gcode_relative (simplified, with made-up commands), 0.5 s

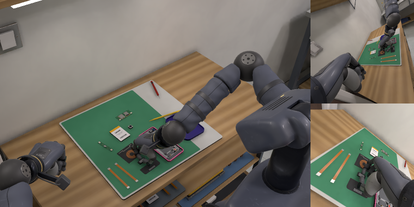R 499 45 805, -3 10 -99, 99 11 -2, 2, tips 18 34 105, 18 59 109, 6 44 65, -10 42 57, -22 41 52. L 478 330 999, 17 -23 -96, -59 75 -29, 0, tips 21 -44 80, 17 -48 125, 6 -44 74, -10 -40 66, -22 -39 60. Base. Camera -167 533 1796, 59 -47 -66, -61 -79 2

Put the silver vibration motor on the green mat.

T1 G91 G1 X0.0 Y0.0 Z0.0 A0.0 B0.0 C0.0 S6.9
T1 M100 (thumb) -0.3 -1.6 1.0
T1 M100 (index) -0.6 2.3 -0.9
T1 M100 (middle) 0.0 -0.6 6.8
T1 M100 (ring) 0.2 -0.7 5.6
T1 M100 (little) -0.4 -1.0 4.1
